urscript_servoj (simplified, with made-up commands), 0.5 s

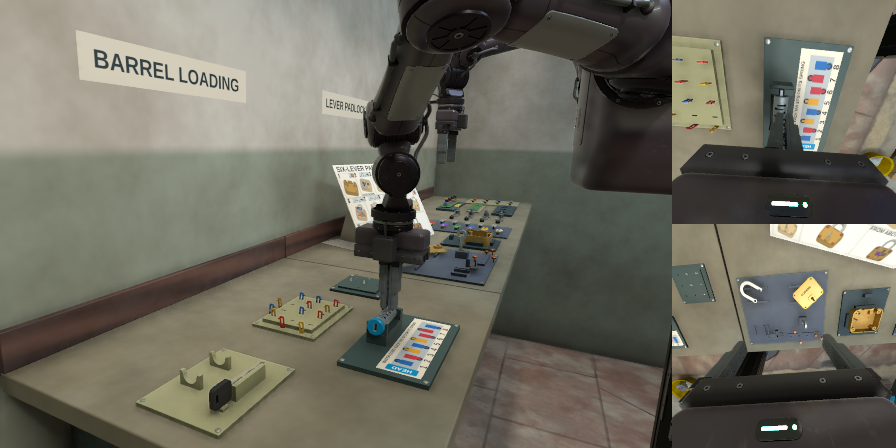R joints -18 132 24 117 -69 34 139, 417 -316 286, 0 0 -100, 0 -100 0, 110. L joints 98 52 -118 119 -69 -6 63, 388 212 71, 0 0 -100, -100 1 0, 2. Torso joints 791. Base. Camera 185 856 325, 42 -89 -19, -90 -43 3
right: servoj([-0.3222, 2.2958, 0.4185, 2.0485, -1.2118, 0.5919, 2.4325])
right: rq_move(0)
left: servoj([1.7131, 0.9101, -2.0575, 2.0716, -1.1987, -0.0977, 1.1065])
left: rq_move(250)
set_torso([0.791])
set_base([0.000, 0.000, 0.0000])

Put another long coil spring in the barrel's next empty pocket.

left: servoj([1.6988, 0.9073, -2.0626, 2.0631, -1.1862, -0.1097, 1.0995])
left: rq_move(255)
